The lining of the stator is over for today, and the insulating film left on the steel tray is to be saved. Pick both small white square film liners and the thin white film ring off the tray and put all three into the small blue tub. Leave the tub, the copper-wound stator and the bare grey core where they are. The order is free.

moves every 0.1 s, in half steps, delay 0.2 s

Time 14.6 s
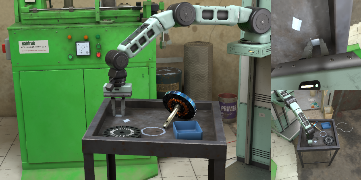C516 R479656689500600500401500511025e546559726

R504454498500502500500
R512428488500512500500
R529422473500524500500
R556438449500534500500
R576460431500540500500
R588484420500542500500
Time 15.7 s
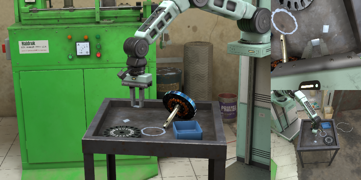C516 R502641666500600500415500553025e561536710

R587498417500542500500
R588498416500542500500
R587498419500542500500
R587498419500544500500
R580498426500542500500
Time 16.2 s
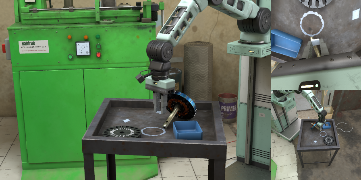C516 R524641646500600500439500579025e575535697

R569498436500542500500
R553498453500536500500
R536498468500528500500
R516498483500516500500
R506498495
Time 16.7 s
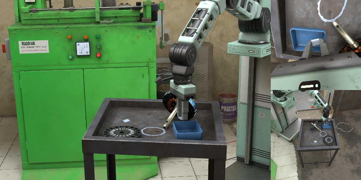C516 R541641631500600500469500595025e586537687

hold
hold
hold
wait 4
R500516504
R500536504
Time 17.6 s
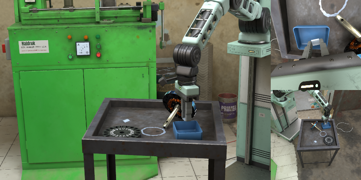C516 R542641629500600501473499596025e586537687

R503556505
R503560501
R503550501
R500534500
R500516500
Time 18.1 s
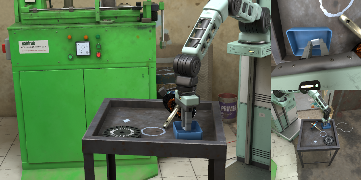C516 R542651630500600501473499596025e585543685

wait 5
R503498501
hold
hold
hold
R502498499500500500507
hold
hold
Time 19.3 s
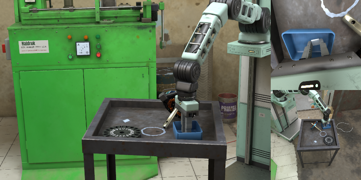C516 R542655630500600501473499596025e584546685

hold
hold
hold
hold
hold
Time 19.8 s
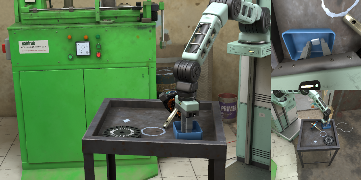C516 R542655630500600501473499596032e584546685

R501476502498500501507
R499452503498502501500
R487430510500512500500
R471430523500524500500
R444448545500534500500
R423472561500538500500
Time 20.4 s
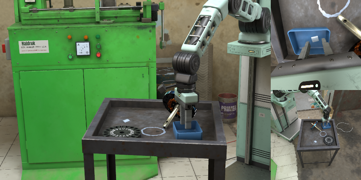C516 R539644632500600500480500598039e585539687

R408490572500540500500
R407494571500540500500
R406498573500540500500
R408500572500540500500
R406498573500540500500
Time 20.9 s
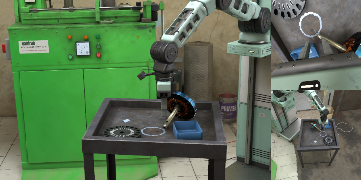C516 R519641647500600500513500599039e575538695

R406498573500540500500
R408500572500540500500
R409506570501540502500
R419520563501540502500
R432538552500540500500
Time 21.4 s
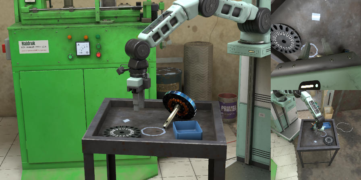C516 R495641665500600500546500589039e562546703

R458554533500536500500
R483560515500528500500
R500550500
R503534501501506502500
R502520499
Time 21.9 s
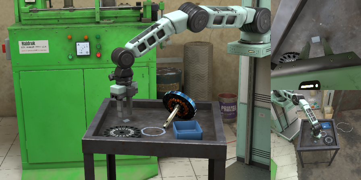C516 R486653672501600500567499574039e556561707

R503512501
hold
R503502501
hold
R503502501500500500500
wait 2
R503502501500500500487
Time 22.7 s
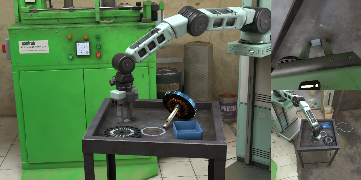C516 R486656672500600500567500574038e556563707

hold
hold
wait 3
R503480501500500500497
R504456500500498500500
R513428490500492500500
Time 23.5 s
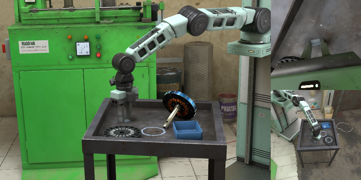C516 R486656672500600500567500574028e556562707

R527420478500484500500
R554436455500478500500
R576460437500474500500
R591484426502472499500
R593492425502472499500
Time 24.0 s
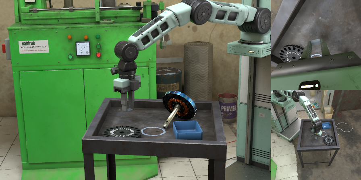C516 R493642666500600500559500581028e563547703

R593496425500472500500
R592496423500474500500
R592498423500474500500
R594498422500472500500
R593498425500472500500
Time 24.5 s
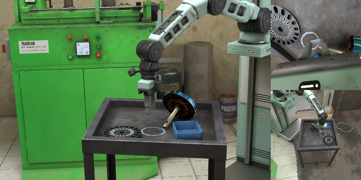C516 R512641650500600500541500591028e573541695

R591498426500472500500
R583498432500474500500
R571498440500474500500
R553498457500476500500
R535498472499482498500
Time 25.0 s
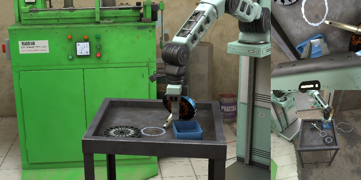C516 R536641630500600501517499599028e586541685

R520498486497490499500
hold
hold
hold
R500516500
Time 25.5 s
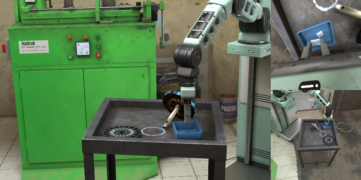C516 R542641625500600500506500600028e588541684

R500534500
R501552502
R501554502
R501548502
R500532500
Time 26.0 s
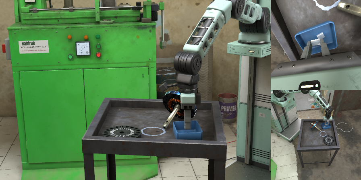C516 R542649625500600500506500600028e587546683

R500514500
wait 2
R501498502
hold
R501498502500498500510
R500498500500498500507
hold
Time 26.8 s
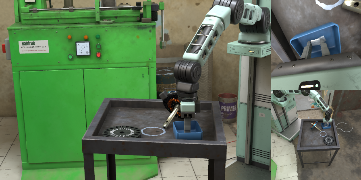C516 R542654625500600500506500600028e586550682

R503498501
hold
hold
hold
hold
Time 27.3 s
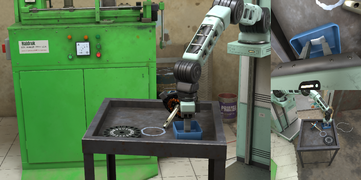C516 R542654625500600500505500600035e586550682

R500478500
R498458501
R490434502501494502500
R479430508501488502500
R448448516500482500500
R421474524500478500500
